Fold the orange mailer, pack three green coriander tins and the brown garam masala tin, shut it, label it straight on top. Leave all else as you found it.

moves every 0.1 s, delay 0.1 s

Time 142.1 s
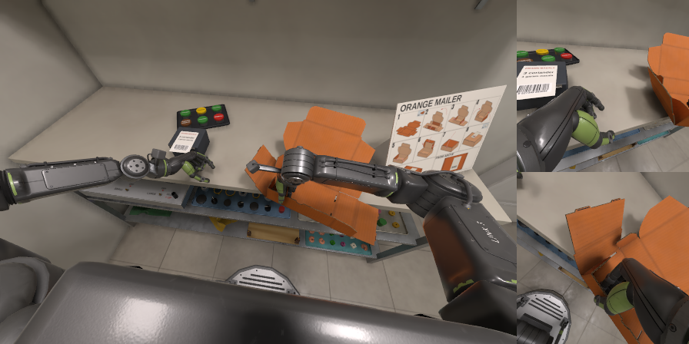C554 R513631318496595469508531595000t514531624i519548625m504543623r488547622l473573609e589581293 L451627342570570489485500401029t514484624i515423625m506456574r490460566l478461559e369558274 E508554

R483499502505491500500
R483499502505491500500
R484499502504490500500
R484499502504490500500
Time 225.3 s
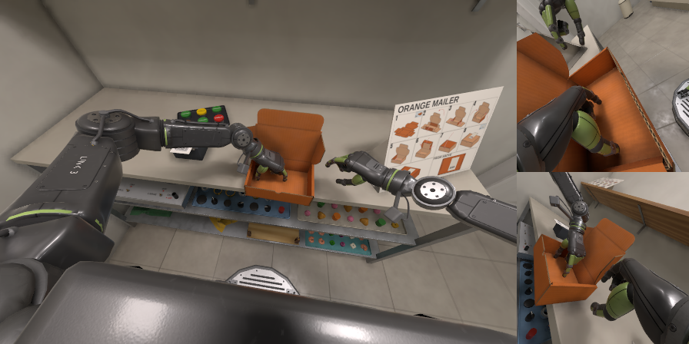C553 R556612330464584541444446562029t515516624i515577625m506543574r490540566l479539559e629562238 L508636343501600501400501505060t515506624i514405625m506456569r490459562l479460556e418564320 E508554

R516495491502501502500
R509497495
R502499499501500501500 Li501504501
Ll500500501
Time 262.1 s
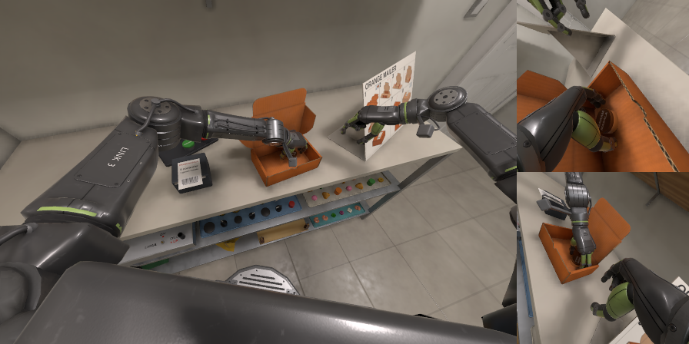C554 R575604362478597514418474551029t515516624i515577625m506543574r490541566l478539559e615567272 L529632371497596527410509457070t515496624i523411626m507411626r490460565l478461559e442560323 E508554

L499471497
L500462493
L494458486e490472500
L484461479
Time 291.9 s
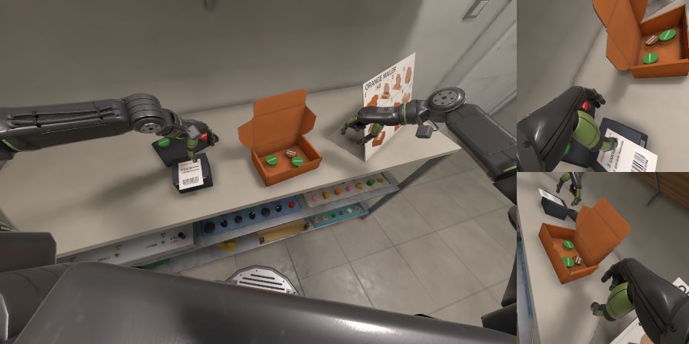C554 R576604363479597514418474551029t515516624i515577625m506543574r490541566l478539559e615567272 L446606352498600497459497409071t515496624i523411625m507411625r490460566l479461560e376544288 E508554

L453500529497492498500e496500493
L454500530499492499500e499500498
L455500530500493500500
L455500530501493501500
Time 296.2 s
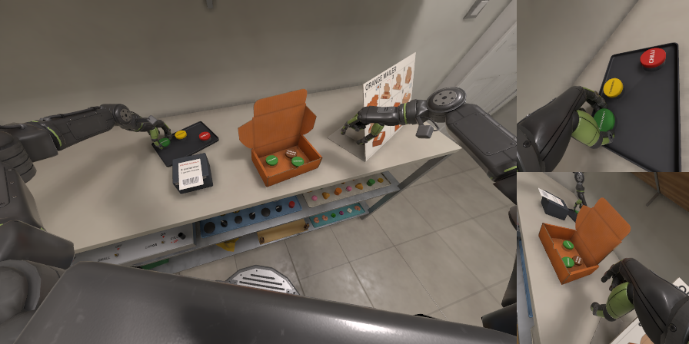C554 R576604362479597514418474551029t515516624i515577625m506543574r490541566l478539559e615567272 L393633387503600495487495401042t515482624i523426625m506424625r491460563l479461557e382557296 E508554

hold
Lr500500497
L501496499i499510499r499500497l500500498
L501484499e500490502
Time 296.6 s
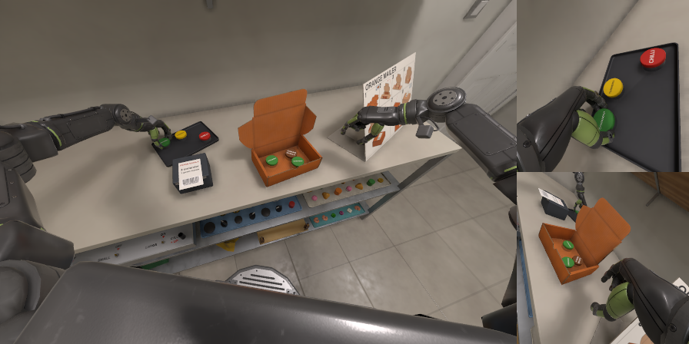C554 R576604362479597514418474551029t515516624i515577625m506543574r490541566l478539559e615567272 L393633387503600495487495401041t515482624i524427625m506425625r491460560l479460555e382557296 E508554

L500470499t500481496r500499497l500500498e497484498
L500457498e495484495
L503452497
L513456491500501500500t500483497i499508499m500510498r499499499l500499499
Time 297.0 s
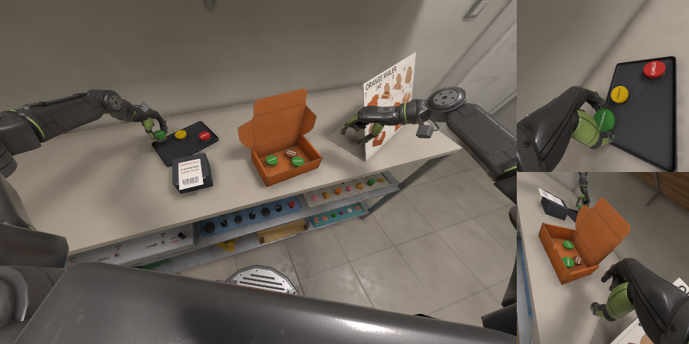C554 R576604362479597514418474551029t515516624i515577625m506543574r490541566l478539559e616567272 L393619387503600495487495401041t515483624i524427625m506425625r491459557l479460552e380551294 E508554

L524466482499503500500r499499499
L534480475499505500500t501484497
L541491471500507500500i499507498r500499499l500499499
L543497469500507500500t501485498m500509498r500498499
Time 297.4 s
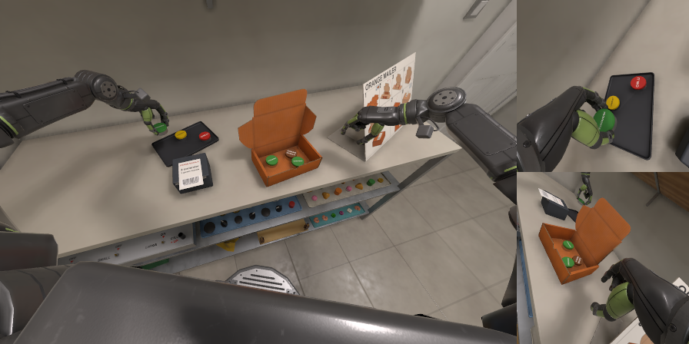C554 R576604362479597514418474551029t515516624i515577625m506543574r490541566l478539559e615567272 L405608379503600494481495402042t515483624i524427626m506425626r490458556l478459552e376546288 E508554

L543497469500507500500t501486498i499506499e496497493
L543498469499507500500i499506499e499494497
L543497470499506500500t501484497
L543497470500506500500
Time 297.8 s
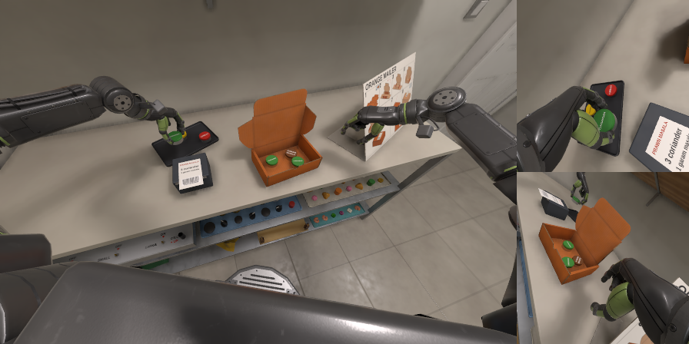C554 R576604363479597514418474551029t515516624i515577625m506543574r490541566l478539559e615567272 L423607367502600494472495404042t515483624i524427625m506425626r490457556l478458551e374545284 E508554

L543497470500507499500
L543499470499509499500
L544499472500510500500
L545500474500511500500e511493516
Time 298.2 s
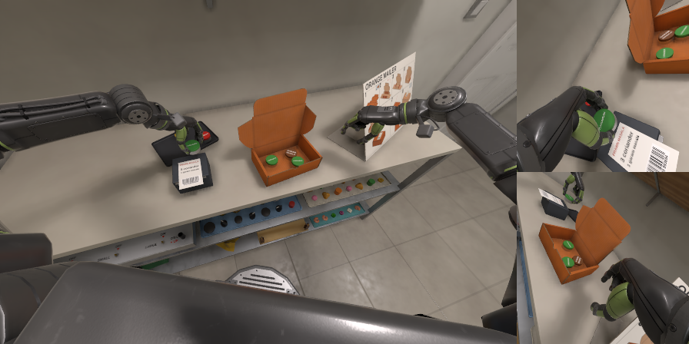C554 R576604363479597514418474551029t515516624i515577625m506543574r490541566l478539559e615567272 L442606354501600494461495408042t515483624i524427625m506425626r490457556l478458551e374544285 E508554

L546501475499513499500e515492520
L547501476500514499500e518492522
L547502477500515500500e521495525
L548503481500515500500e525497528
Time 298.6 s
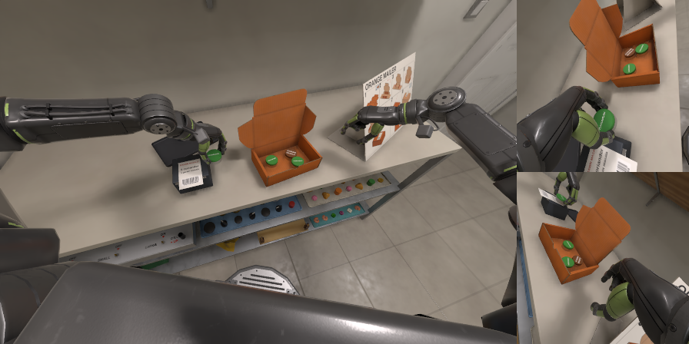C554 R576604363479597514418474551029t515516624i515577625m506543574r490541566l478539559e615567272 L462607344500600494444495418042t515483624i524427625m506425626r490457556l478458551e380541293 E508554

L549503486500514499500e531496530
L550503491500512499500
L550503497500509500500
L550502504500506500500
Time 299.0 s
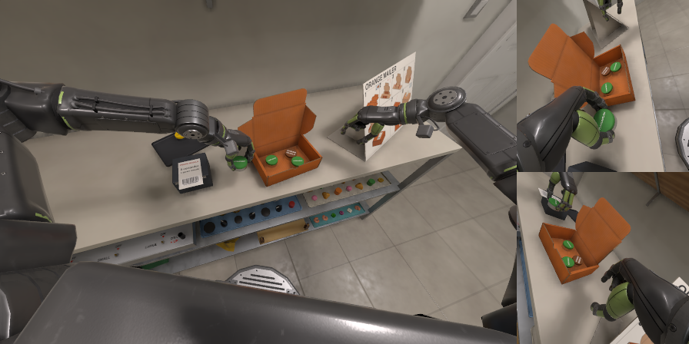C554 R576604363479597514418474551029t515516624i515577625m506543574r490541566l478539559e615567272 L484609339499600494428495430042t515483624i524427625m506425626r490457556l478458551e393540305 E508554

L549502510e546499526
L548502514500501499500e547499522
L545502516
L537501513
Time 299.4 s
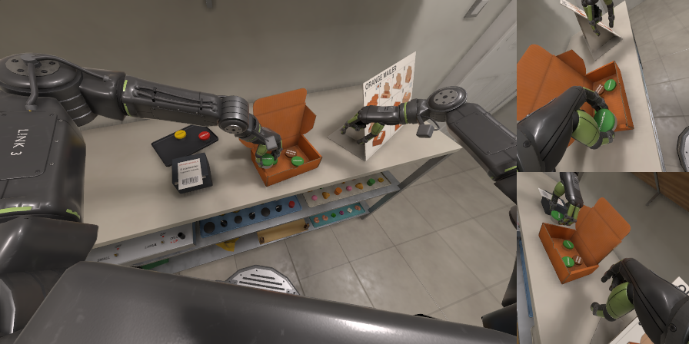C554 R576604362478597514418474551029t515516624i515577625m506543574r490541566l478539559e615567272 L505610344498600493426494434042t515483624i524427625m506425626r490457556l478458551e413539317 E508554

L527500510
L513499505
L503498501
Lt500485498i499507499
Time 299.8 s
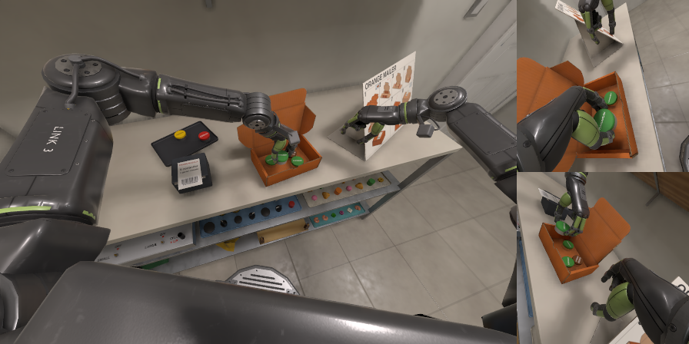C554 R575604362478597514418474551029t515516624i515577625m506543574r490541566l478539559e615567272 L515610348498600493426494433042t515483624i524427625m506425626r490457556l478458551e425541321 E508554

hold
hold
hold
L498500499
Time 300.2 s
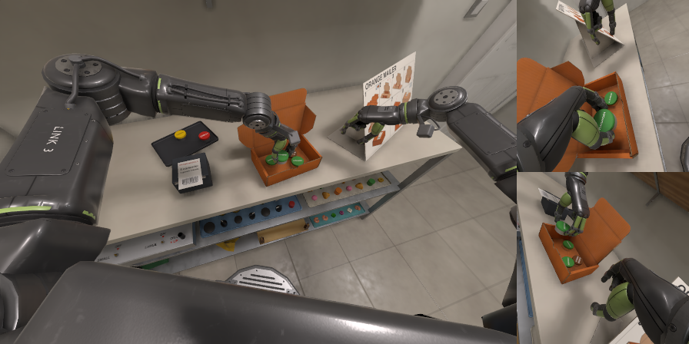C554 R576604362478597514418474551029t515516624i515577625m506543574r490541566l478539559e615567272 L515610348499600493426495433042t514483624i523427625m506425626r490457556l478458551e425541321 E508554

L497500499
L497499499t500486498i499506499m501508498
hold
hold
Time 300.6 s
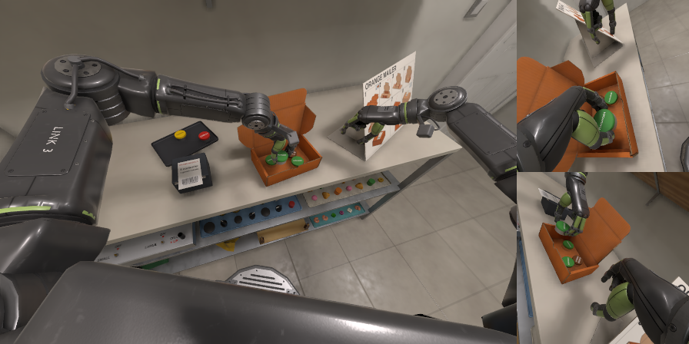C554 R576604362478597514418474551029t515516624i515577625m506543574r490541566l478539559e615567272 L515610348499600493426495433042t514483624i523427625m506425626r490457556l478458551e425541321 E508554

hold
L498512501
L498526502
L498534501e505518503
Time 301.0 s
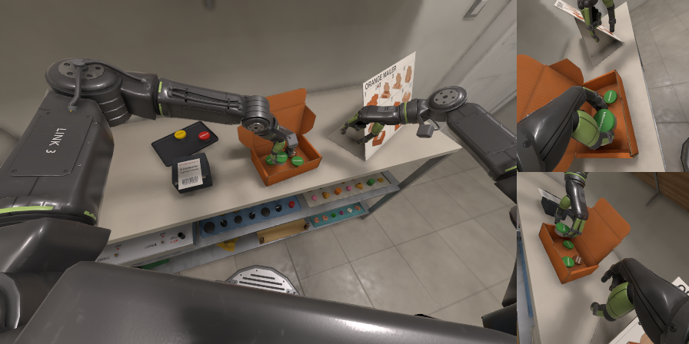C554 R576604362478597514418474551029t515516624i515577625m506543574r490541566l478539559e615567272 L515614349499600493426494433042t514483624i523427625m507425626r490457556l478458551e425542321 E508554

L498534501
L499530501t502486498
L499525500
L498517501
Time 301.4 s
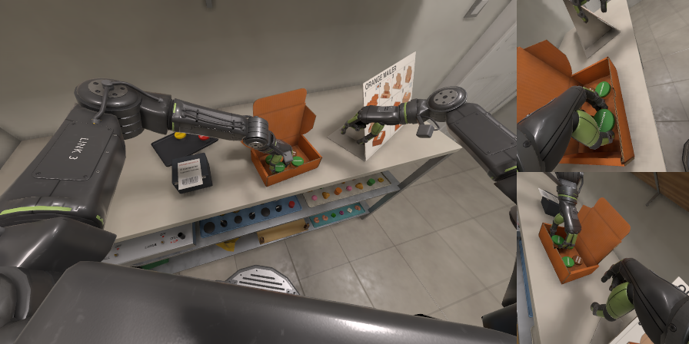C554 R576604362478597514418474551029t515516624i515577625m506543574r490541566l478539559e615567272 L514629350498600493426494433042t514483624i523427625m507425626r490457556l478458551e427550322 E508554

L497510502
L497504504
L497501504
hold
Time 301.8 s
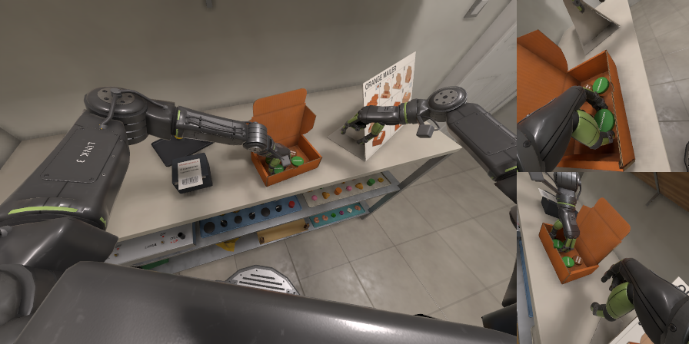C554 R576604362478597514418474551029t515516624i515577625m506543574r490541566l478539559e615567272 L514633351499600493426495433042t515484624i523427625m507425626r490457556l478458551e427554322 E508554

L498499501
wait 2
Lt500489498i499504499m500506498
Lt500496500i500501500m500502500
Lt500501500i500499500m500499500
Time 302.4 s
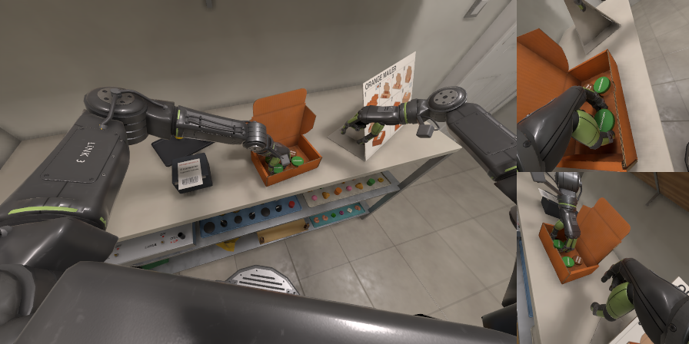C554 R576604362478597514418474551029t515516624i515577625m506543574r490541566l478539559e615567272 L514633352499600493426495433043t515484624i524427625m507425626r490457556l478458551e427554322 E508554

Lt500503500i500497500m500497500
Lt500505500i500495500m500495500
Lt500514499i500483499m500485499r500502504l500501504
Lt500511500i500486500m500488500r500501503l500501503
Lt500506500r500502507l501502506
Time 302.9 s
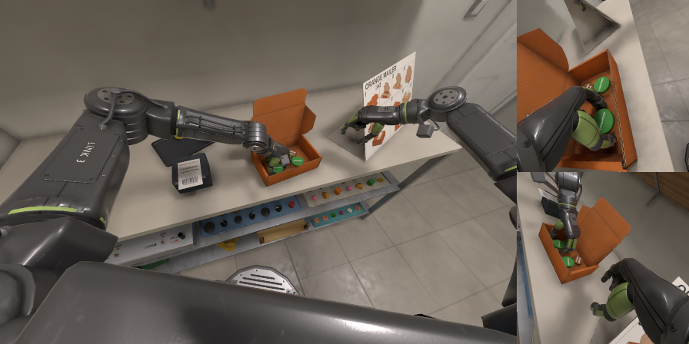C554 R576604362478597514418474551029t515516624i515577625m506543574r490541566l478539559e615567272 L513633352499600493426495433062t515493624i524416625m507415626r490458558l478459553e427554322 E508554

Lr500501504l500500503
Lm499500500r500500504l500500503
Lr500500502l500500502
Lr500500502
Lr500500502
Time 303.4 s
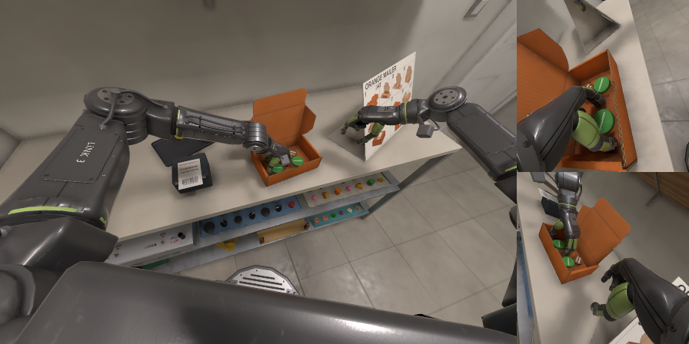C554 R576604362478597514418474551029t515516624i515577625m506543574r490541566l478539559e615567272 L513633352499600493426495433071t515496624i524410625m506410626r490459563l478460558e427554322 E508554

Lr500500502l501500501
Lr500501501
L499497499r500501501
L499489499l500501501
Re499499502 L499479498e499486500
L500468496e497480499
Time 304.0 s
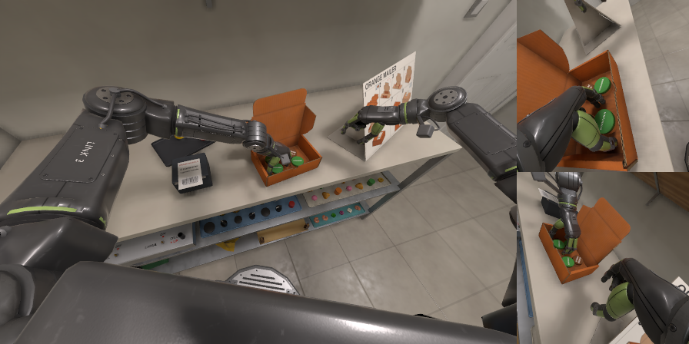C554 R576604362478597514418474551029t515516624i515577625m506543574r490541566l478539559e615567272 L513631352498600493426494433071t515496624i524410625m506410626r490460566l479460559e427553322 E508554

L499461493e496476498
L492459488
L481463483
L467475481
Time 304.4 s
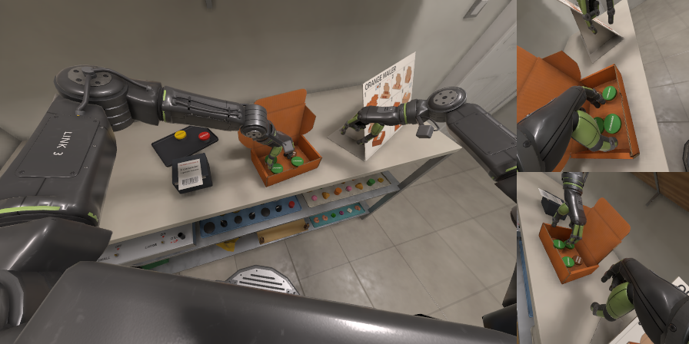C554 R576604362478597514418474551029t515516624i515577625m506543574r490541566l478539559e615567272 L513616349499600494426495433071t515496624i524410625m506410626r490460566l478461560e423544321 E508554

L456488482500501500500
L450496483501501499500e454497479
L449497486502501497500
L449498493505503492500
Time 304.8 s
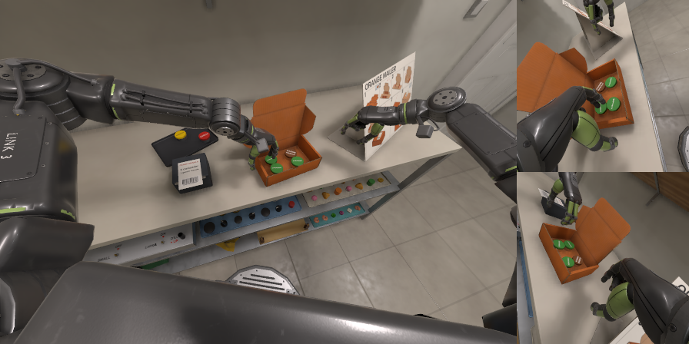C554 R576604362478597514418474551029t515516624i515577625m506543574r490541566l478539559e615567272 L496610342499600495425496434071t515496624i524410625m506410626r490460566l478461560e405540314 E508554

L451500503509506487500
L458503512512507483500
L467505518514508482500e468514466
L479504517511506485500e484502481
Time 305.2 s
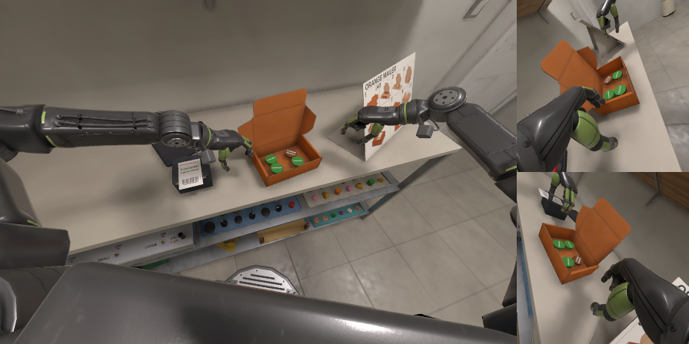C554 R576604363478597514418474551029t515516624i515577625m506543574r490541566l478539559e615567272 L477610343517598507422518440070t515496624i524410625m506410626r490460566l478461560e382547296 E508554

L489501513508503490500e494500492
L495501510506502493500e493518493
Re499501501 L494501508506503493500e491534488
L490501507506503493500
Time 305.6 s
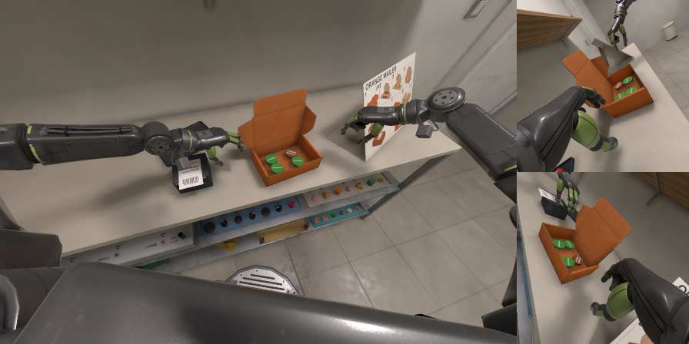C554 R576604363478597514418474551029t515516624i515577625m506543574r490541566l478539559e615567272 L471611350535592518423539449070t515496624i524410625m506410626r490460566l478461560e377551290 E508554

L490501508506503493500
L491501510507504491500
L490502510507504491500
L493500506505502494500
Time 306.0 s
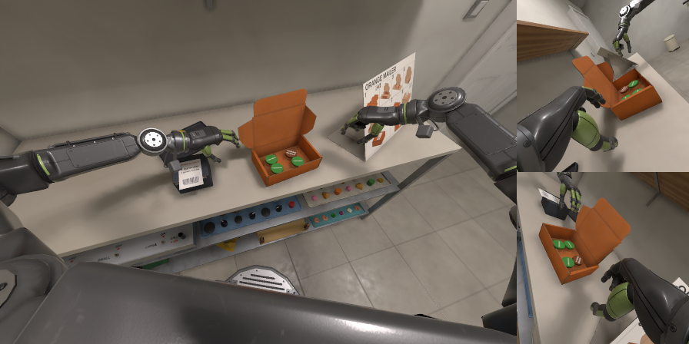C554 R576604363479597514418474551029t515516624i515577625m506543574r490541566l478539559e615567272 L467612355545586524426551457070t515496624i524410625m506410626r490460566l478461560e374565284 E508554

L498498502
L501498500501500499500
L501499499
hold
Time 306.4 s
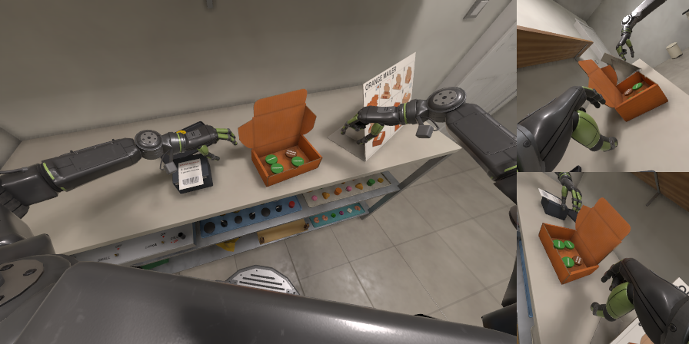C554 R576604363479597514418474551029t515516624i515577625m506543574r490541566l478539559e615567272 L465612357551582527428557461070t515496624i524410625m506410626r490460566l478461560e374571281 E508554

hold
hold
hold
L501499498
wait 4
B500499501
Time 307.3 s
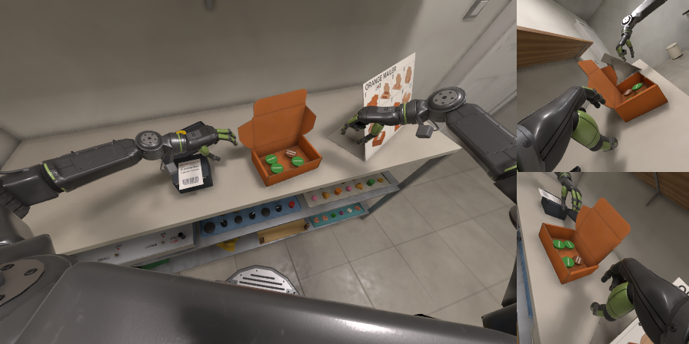C554 R576604363479597514418474551029t515516624i515577625m506543574r490541566l478539559e615567272 L466612356551582527428557461070t515496624i524410625m506410626r490460566l478461560e374571281 E508554

R500499498 B500498502
R500499497500501500500 L500498500500501500500 B500497503
R501499496 L501498500 B501497504
R501499495500501500500 L501499500500501500500 B501496505
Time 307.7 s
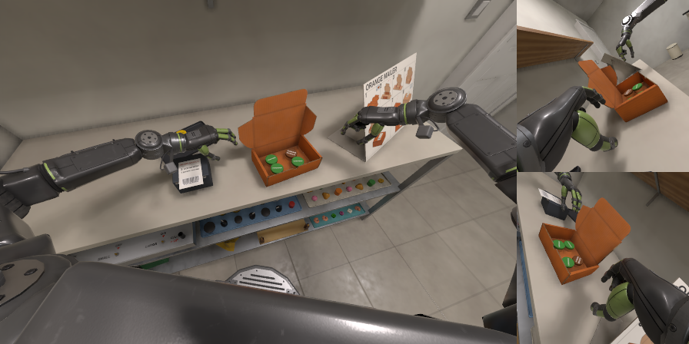C554 R576604362479597514418475551029t515516624i515577625m506543574r490541566l478539559e616567272 L465612357551582527428557461070t515496624i524410625m506410626r490460566l478461560e374571282 E508554

R501499495500501500500 B501495506
R501499495500502500500 L500499501501502500500 B501493507
R501499494 B501493508
R501499493500502500500 L501499501500502500500e502498505 B501492509
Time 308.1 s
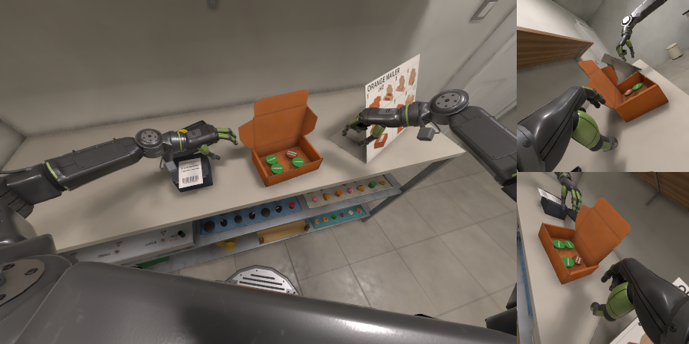C554 R576604360479597514419475553029t515516624i515577625m506543574r490541566l478539559e617567269 L466612357552582526427558463070t515496624i524410625m506410626r490460566l478461560e375572282 E508554

R501499493 L501499501500502500500e503498506 B501491510
R500499493501502500500 L500499502500502500500e503502504 B501490511
R500499493501502500500 L500499502500502500500 B502490512
R501499492500503500500 L500499501500503500500 B502489513
